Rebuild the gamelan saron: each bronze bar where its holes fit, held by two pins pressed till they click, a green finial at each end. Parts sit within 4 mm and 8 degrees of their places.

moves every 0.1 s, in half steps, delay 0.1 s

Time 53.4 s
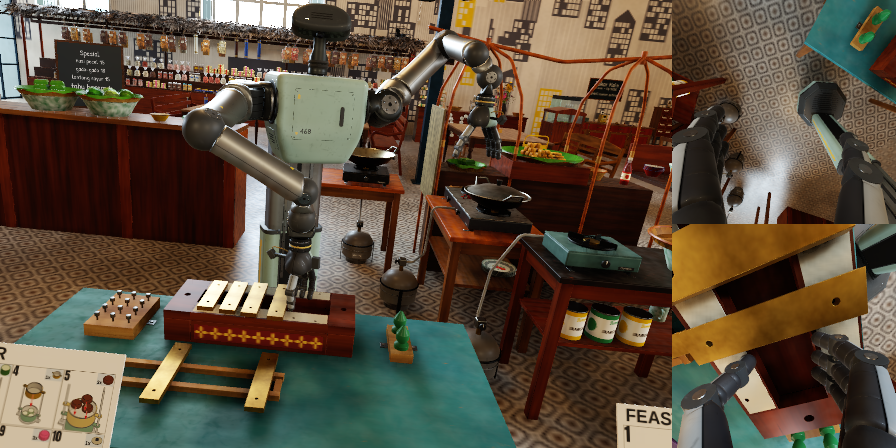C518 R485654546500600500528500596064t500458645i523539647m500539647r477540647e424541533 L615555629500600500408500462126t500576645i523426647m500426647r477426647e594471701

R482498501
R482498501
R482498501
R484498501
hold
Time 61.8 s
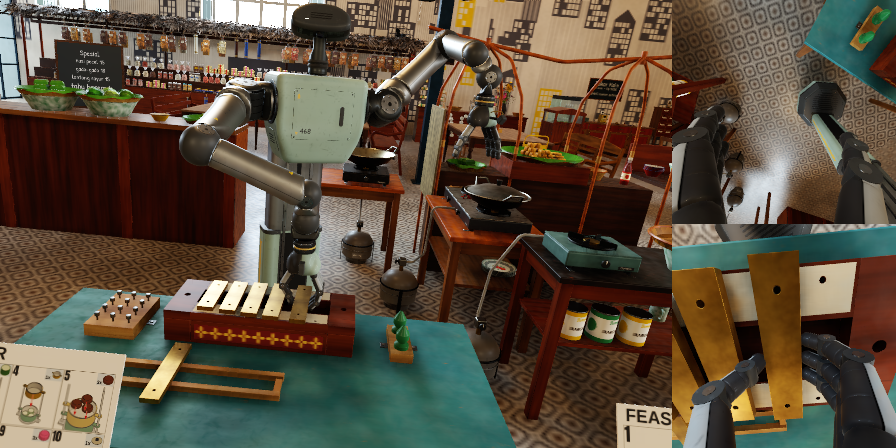C518 R488654546502600501600498496040t500470645i523527647m500527647r477527647e422551535 L615555630500600500408500462126t500576645i523426647m500426647r477426647e594471701

Rt500498500i500503500m500503500r500503500
Rt500495500i500506500m500506500r500505500
Rt500495501i500504500m500505500
Rt500497501
Rt500499500m500501499r500501500
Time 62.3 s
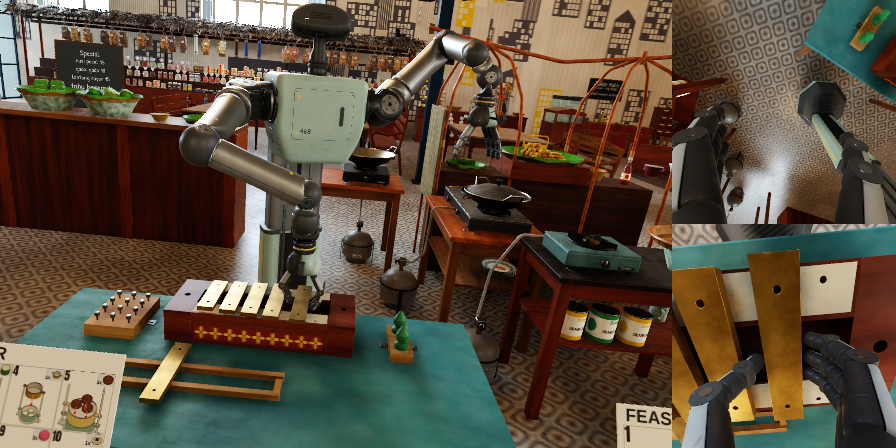C518 R488654546502600501600498496048t500467645i523532647m500532647r477531647e422551535 L615555629500600500408500462126t500576645i523426647m500426647r477426647e594471701

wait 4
R496498500
hold
hold
hold
R500482500500492500500t500496500i500504500m500503500r500504500
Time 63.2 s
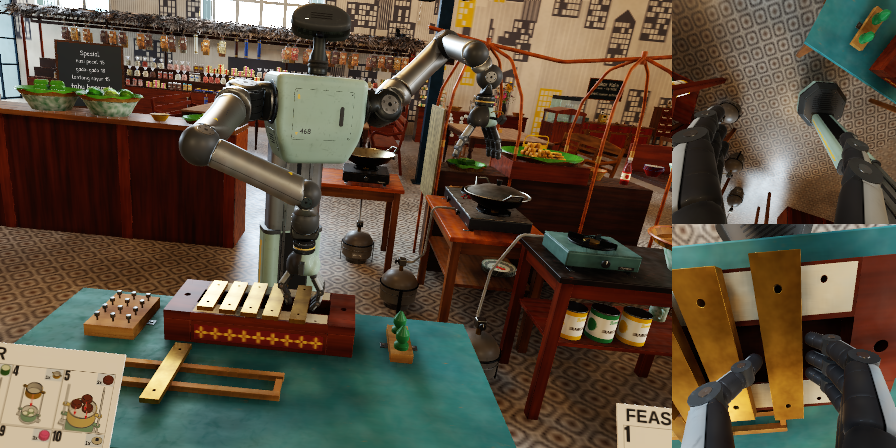C518 R488654546502600501600498496049t500466645i523532647m500533646r477532647e421551535 L615555629500600500408500462126t500576645i523426647m500426647r477426647e594471701

R504468500498480500500t500493500i500508500m500507500r500507500
R514476500498454500500t500493500r500507500e520476493
R520492503498428502500e534482493
R524498501498418502500e538484493
R524500501500416502500e538486495
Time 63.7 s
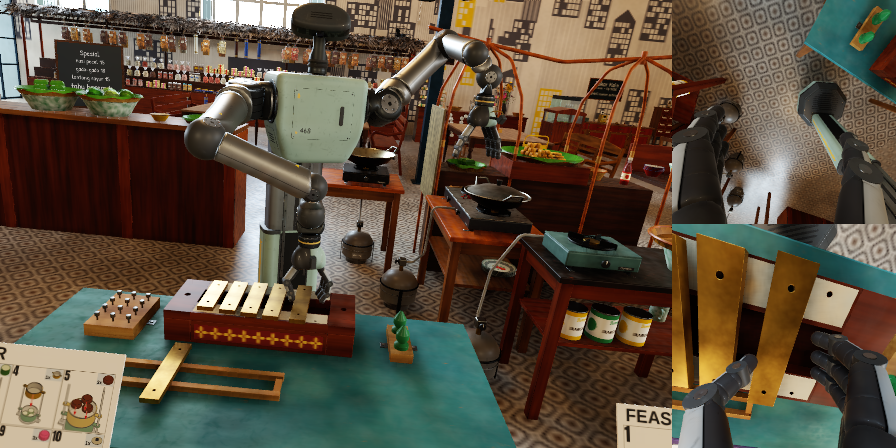C518 R492650546501600500593499537062t500459645i523539647m500539646r477539647e425547534 L615555630500600500408500462126t500576645i523426647m500426647r477426647e594471701

R524498499498416500500e536480495
R524498501498416500500e538484497
R520498501498422500500e532484497
R518502503500432500500e530488499
R510514500500458500500
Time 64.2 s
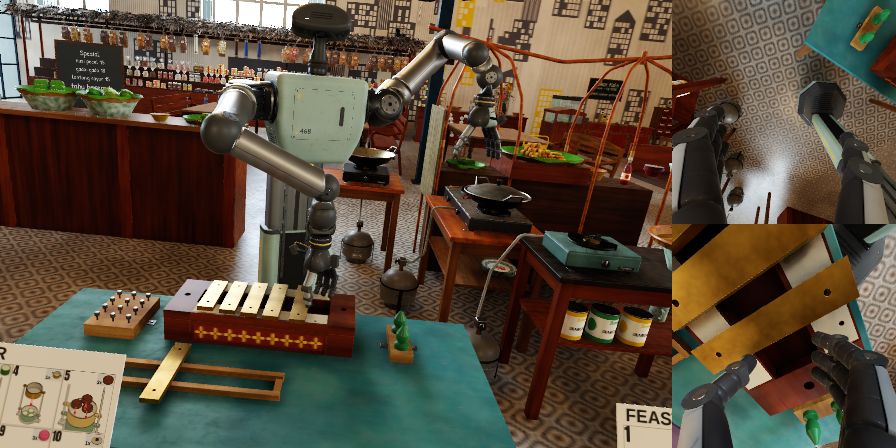C518 R499650545501600500541500591063t500459645i523540647m500539646r477539647e435542533 L615555630500600500408500462126t500576645i523426647m500426647r477426647e594471702

R500524500498482500500
R490518502
R486504502
R482500501
R482500501
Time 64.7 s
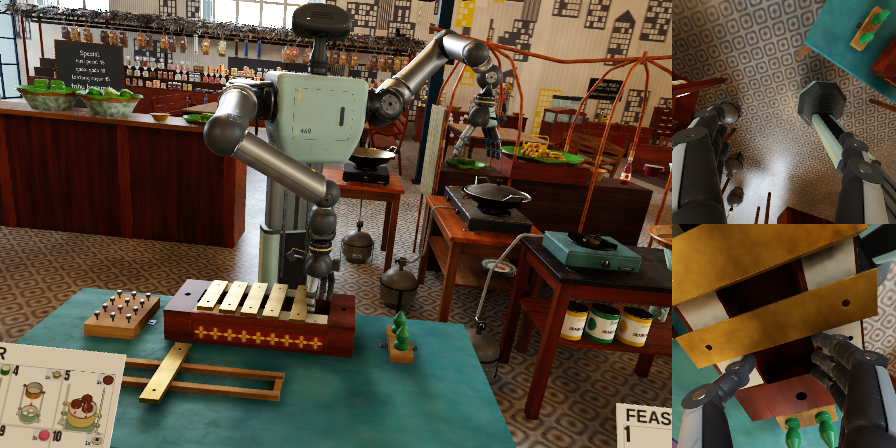C518 R498654545501600500528500596063t500459645i523540647m500539646r477539647e437543533 L615555629500600500408500462126t500576645i523426647m500426647r477426647e594471702

R480500503
R480500501
R486500501
Ri500499499
hold
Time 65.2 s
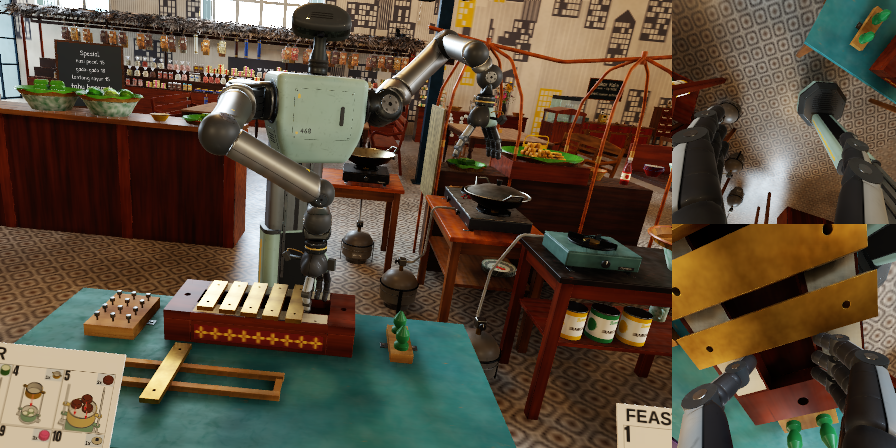C518 R495654546501600500528500596063t500459645i523540647m500539646r477539647e433543533 L615555630500600500408500462126t500576645i523426647m500426647r477426647e594471702

hold
R492498500t500499501
hold
Rt500498501i500499500
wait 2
Rt500499500i500499501
R498488498t500503499i500496500m500497500r500497500
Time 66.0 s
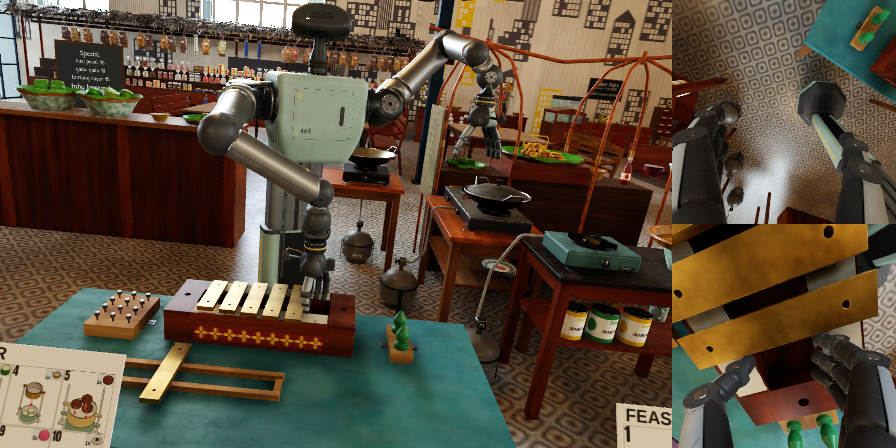C518 R495654546501600500528500596064t500458646i523540646m500539646r477539647e433543533 L615555630500600500408500462126t500576645i523426647m500426647r477426647e594471702

R502470496500502500500t500504499i500495500m500495500r500495500
R486458488500510500500t500505499i500495500
R455458470502522500500t500505500i500495500m500495500r500495500
R432468454502532500500t500501500i500500501m500500501r500499500
R418482447500538500500t500512498i500494499m500494499r500494499
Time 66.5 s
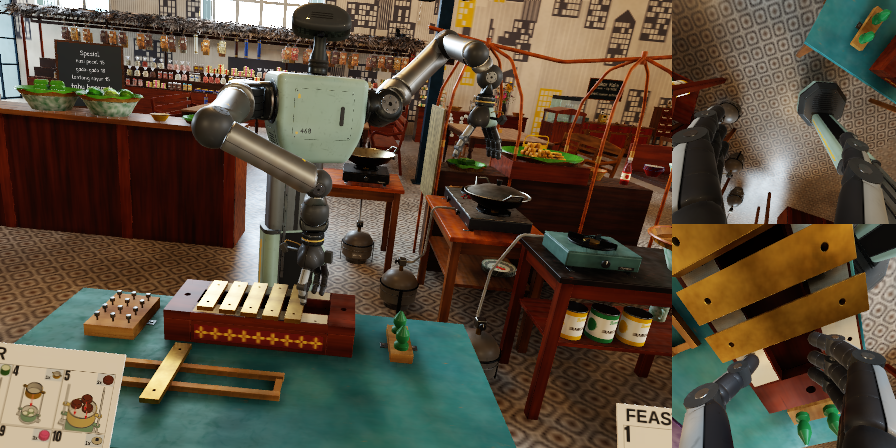C518 R491646542500600500536500593055t500462645i523535646m500535646r477535647e427539533 L615555630500600500408500462126t500576645i523426647m500426647r477426647e594471701

R414494447500540500500t500501500i500499500m500499500r500499500e424488511
R414500445500540500500t500505500i500497500m500497500r500497500e425492515
R414504443500540500500t500498501i500500501m500501501r500501501e433496518
R414510445500540500500
R416512447500538500500r500501500
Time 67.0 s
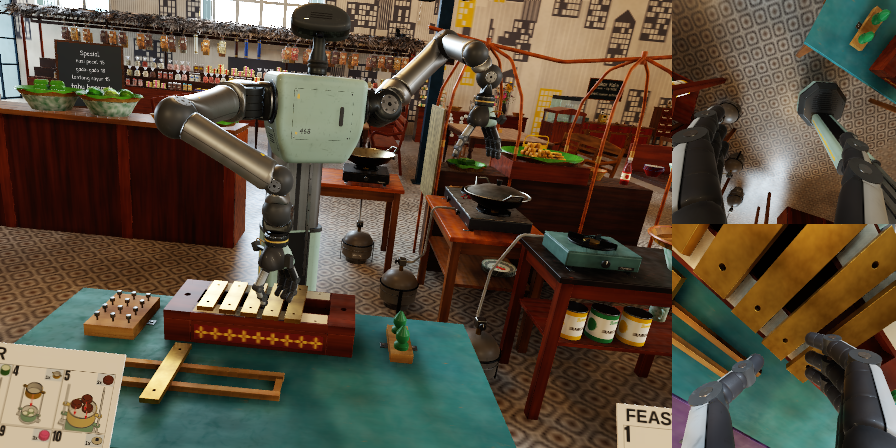C518 R469645526500600500568500574047t500468644i523532647m500532647r477532647e406536536 L615555629500600500408500462126t500576645i523426647m500426647r477426647e594471702

R414514447500538500500
R414516445500538500500
R416518445500538500500
R418520447498538500500e476506513
R420522447498538500500e482506511
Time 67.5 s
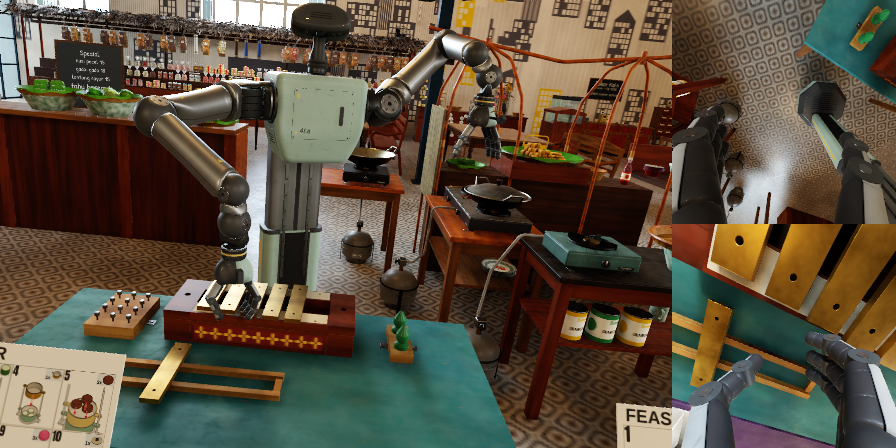C518 R446649511500600501590499544049t500466645i523532647m500533647r477533647e392538542 L615555629500600500408500462126t500576645i523426647m500426647r477426647e594471702

R420526447498538500500e488512508
R420532449500538500500e496518504
R426538453500534500500e504524502
R430546455500532500500e516530497
R447548466498524500500
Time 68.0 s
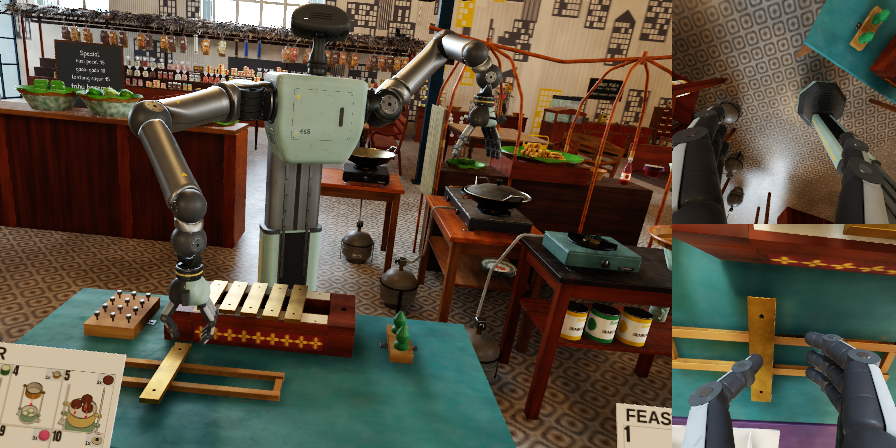C518 R424658496500600501600500510049t500466645i523532647m500533647r477533647e389542544 L615555629500600500408500462126t500576645i523426647m500426647r477426647e594471701

R471544481498514500500
R488530494
R496512502498502500500
hold
hold
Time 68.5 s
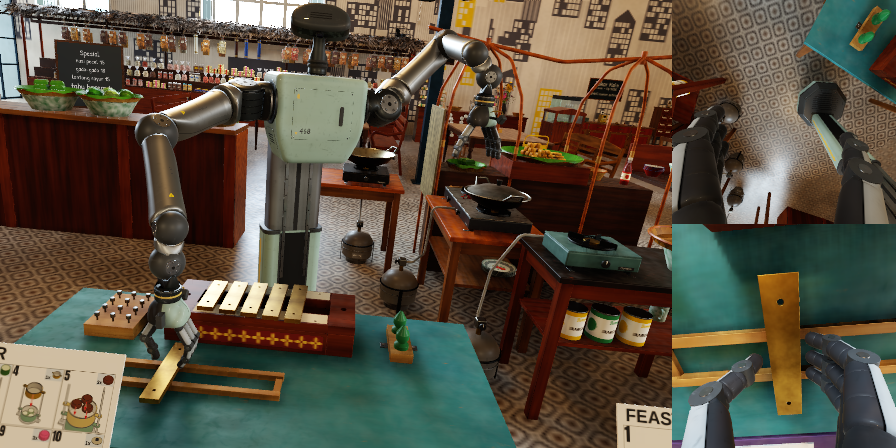C518 R416668491501600500600499497049t500466645i523532647m500533647r477533647e393548543 L615555629500600500408500462126t500576645i523426647m500426647r477426647e594471702

hold
hold
R500498500
R502498500
hold
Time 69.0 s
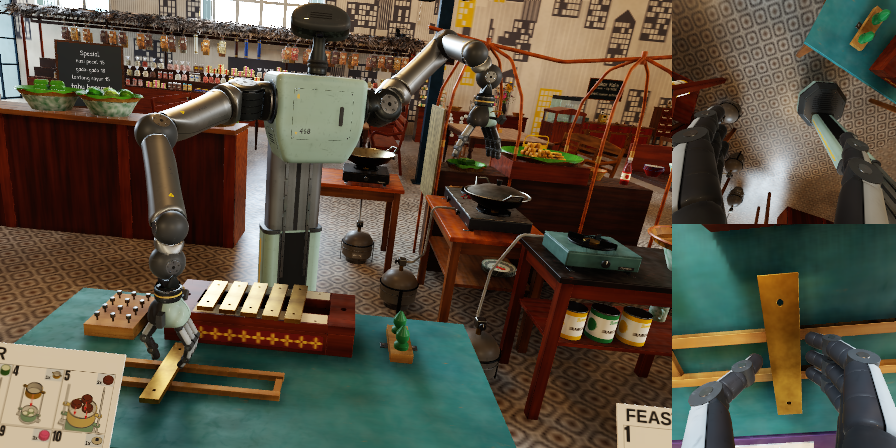C518 R417668490501600500600499497049t500466645i523532647m500533647r477533647e393548543 L615555629500600500408500462126t500576645i523426647m500426647r477426647e594471701

hold
hold
R500506486
R501514472
R503522480
R500524494
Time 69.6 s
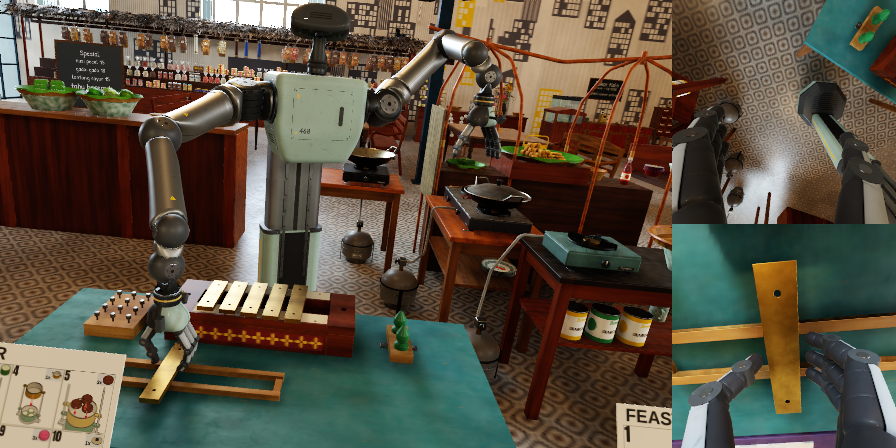C518 R417670487501600500600499497049t500466645i523532647m500533647r477533647e397550542 L615555630500600500408500462126t500576645i523426647m500426647r477426647e594471701

R498514502
hold
hold
Rt500502500i500497500m500498500r500498500
Rt500505500i500494500m500494500r500495500
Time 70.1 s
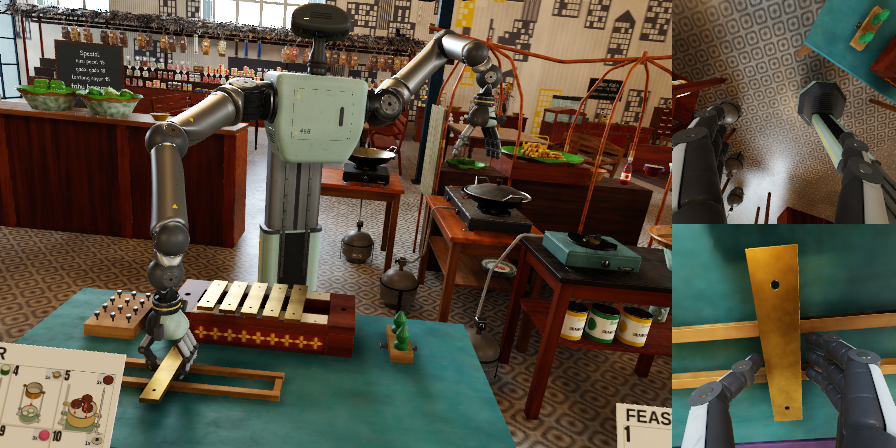C518 R417673486501600500600499497049t500466645i523533647m500533647r477533647e400552541 L615555630500600500408500462126t500576645i523426647m500426647r477426647e594471702

Rt500509500i500490500m500491500r500491500
Rt500511500i500487500m500489500r500489500
Rt500501500i500494499m500496500r500496500
Rt500509497m500497498r500498499
Rt500521492i500493497m500491496r500492497
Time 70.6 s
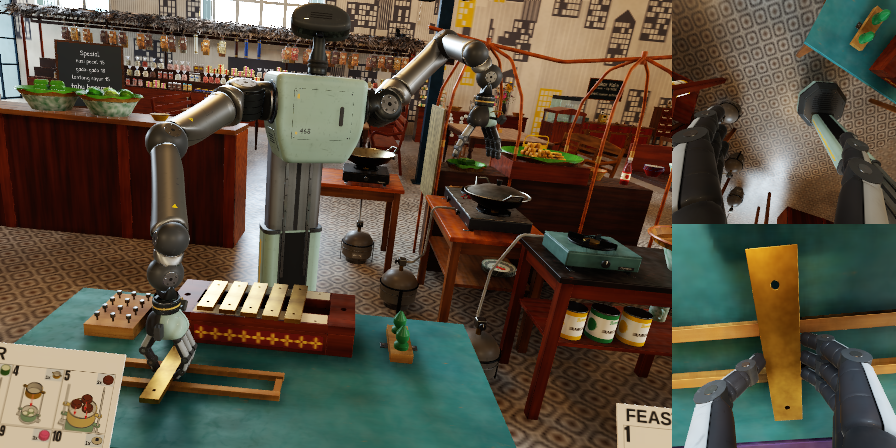C518 R417673486501600500600499497038t500470646i523526648m500526648r477526647e400552541 L615555629500600500408500462126t500576645i523426647m500426647r477426647e594471701

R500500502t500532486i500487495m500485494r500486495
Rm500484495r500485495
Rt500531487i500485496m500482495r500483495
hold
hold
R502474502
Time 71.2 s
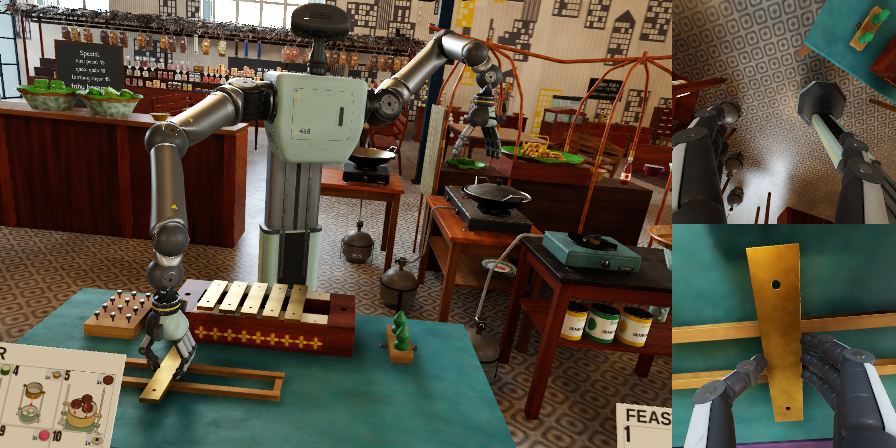C518 R417673486501600500600499497036t500472644i523526646m500526646r477526646e399553542 L615555629500600500408500462126t500576645i523426647m500426647r477426647e594471701

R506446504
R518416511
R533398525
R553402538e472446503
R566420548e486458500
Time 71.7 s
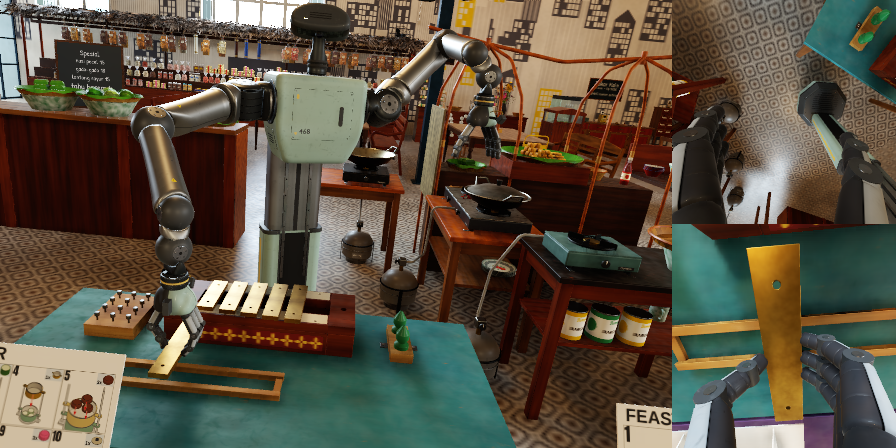C518 R422656490501600499600499497036t500472644i523526647m500526646r477526646e391543543 L615554629500600500408500462126t500576645i523426647m500426647r477426647e594471702

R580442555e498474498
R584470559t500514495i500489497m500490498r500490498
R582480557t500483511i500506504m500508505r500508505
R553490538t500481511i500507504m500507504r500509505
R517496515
